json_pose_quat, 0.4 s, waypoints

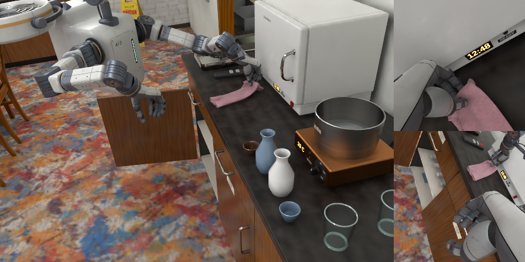R 433 -278 931, 1 0 -100, 1 100 0, 30, tips 15 24 124, 21 69 126, 4 69 125, -13 69 122, -27 72 110. L 564 223 844, 0 0 -100, -60 -80 0, 4, tips 15 -44 125, 21 -68 125, 4 -59 125, -13 -48 122, -27 -50 110. Camera 1138 -977 1494, -50 67 -55, 84 54 -10
{"right": {"position": [0.433, -0.278, 0.931], "rotation": [0.003, 0.007, 1.000, -0.001], "gripper": 0.030, "thumb": [0.015, 0.024, 0.124], "index": [0.021, 0.069, 0.126], "middle": [0.004, 0.069, 0.125], "ring": [-0.013, 0.069, 0.122], "little": [-0.027, 0.072, 0.110]}, "left": {"position": [0.564, 0.223, 0.844], "rotation": [0.002, 0.950, -0.314, 0.001], "gripper": 0.004, "thumb": [0.015, -0.044, 0.125], "index": [0.021, -0.068, 0.125], "middle": [0.004, -0.059, 0.125], "ring": [-0.013, -0.048, 0.122], "little": [-0.027, -0.050, 0.110]}}

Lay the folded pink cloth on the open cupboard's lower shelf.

{"right": {"index": [0.021, 0.070, 0.125], "ring": [-0.013, 0.070, 0.122]}, "left": {"position": [0.561, 0.220, 0.857], "rotation": [0.002, 0.948, -0.318, 0.001], "gripper": 0.000, "thumb": [0.017, -0.066, 0.116], "index": [0.021, -0.054, 0.122], "middle": [0.004, -0.050, 0.122], "ring": [-0.013, -0.056, 0.122], "little": [-0.027, -0.058, 0.110]}}
